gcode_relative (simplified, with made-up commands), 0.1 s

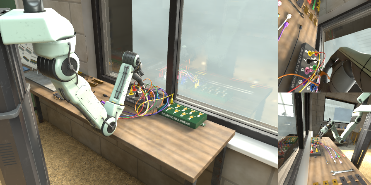R 474 407 161, 50 10 -86, -11 99 5, 1, tips 23 41 128, 25 67 131, 8 54 76, -14 51 67. Base. Camera 182 -883 742, 19 88 -44, 98 -21 0

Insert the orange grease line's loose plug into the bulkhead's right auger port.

G91 G1 X19.6 Y-11.6 Z-0.2 A0.6 B-3.8 C5.3 S0.2
